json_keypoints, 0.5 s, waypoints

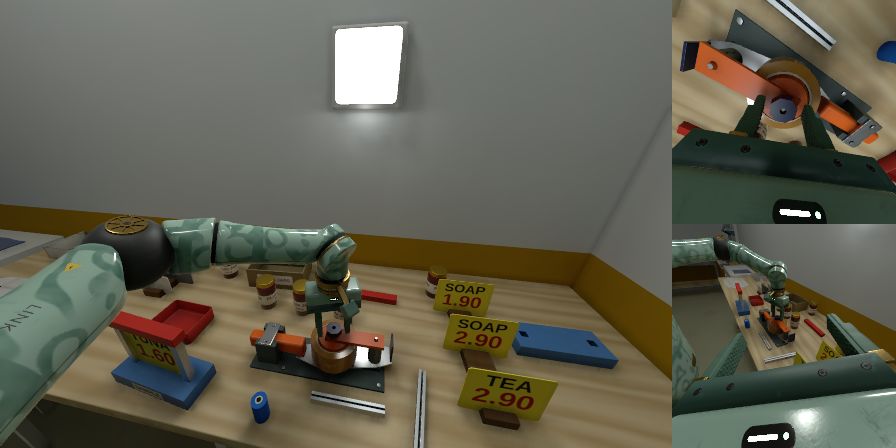R 359 -297 1152, 49 86 -14, 85 -44 28, 110. L 549 89 922, 0 -1 -100, -32 95 -1, 50. Base. Camera 177 16 1356, 89 16 -42, 18 -98 0
{"right": {"points": [299.8, -400.5, 1169.0, 303.5, -268.7, 1133.9, 414.4, -326.3, 1169.8]}, "left": {"points": [549.0, 90.3, 1041.5, 537.9, 122.3, 921.2, 560.4, 55.7, 921.9]}, "base": [0.0, 0.0, 0.000]}

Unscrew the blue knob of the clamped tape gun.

{"right": {"points": [299.8, -400.7, 1168.8, 303.7, -268.8, 1133.8, 414.5, -326.7, 1169.6]}, "left": {"points": [548.9, 90.4, 1041.5, 541.7, 108.9, 921.2, 556.6, 69.1, 921.7]}, "base": [-0.1, 0.0, 0.000]}
